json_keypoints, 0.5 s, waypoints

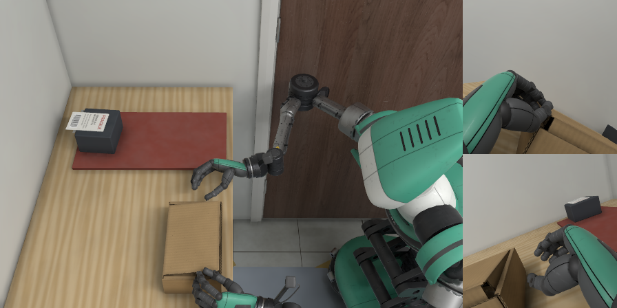R 714 -183 881, 80 47 -38, 60 -73 35, 30, tips 15 24 125, 21 70 125, 4 69 125, -12 70 122, -27 72 109. L 773 86 905, 45 -89 -10, -81 -35 -47, 0, tips 30 -48 119, 21 -61 125, 4 -60 125, -13 -61 122, -28 -63 109. Base. Camera 885 689 2024, -19 -64 -75, -96 28 0
{"right": {"points": [618.1, -239.4, 925.9, 698.8, -164.6, 872.0, 728.5, -200.7, 889.3], "thumb": [15.3, 24.4, 124.6], "index": [20.8, 69.5, 125.5], "middle": [4.3, 69.1, 125.2], "ring": [-12.3, 69.9, 121.7], "little": [-27.4, 71.9, 109.4]}, "left": {"points": [720.0, 193.2, 917.2, 765.4, 82.9, 900.6, 781.5, 90.0, 910.1], "thumb": [30.1, -48.2, 118.5], "index": [20.9, -60.7, 125.4], "middle": [3.5, -60.3, 124.7], "ring": [-12.6, -61.4, 121.6], "little": [-28.0, -63.1, 109.4]}, "base": [0.0, 0.0, 0.000]}

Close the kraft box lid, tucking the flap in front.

{"right": {"points": [622.3, -240.2, 922.9, 702.7, -165.3, 868.6, 732.5, -201.5, 885.8], "thumb": [15.4, 24.2, 124.7], "index": [20.8, 69.7, 125.9], "middle": [4.3, 69.3, 125.3], "ring": [-12.3, 70.2, 121.7], "little": [-27.5, 72.0, 109.5]}, "left": {"points": [721.9, 192.0, 916.3, 750.2, 75.5, 885.1, 800.5, 96.4, 913.1], "thumb": [-11.3, -4.1, 120.6], "index": [20.9, -60.3, 125.6], "middle": [4.5, -60.3, 125.8]}, "base": [0.1, -0.1, -0.001]}
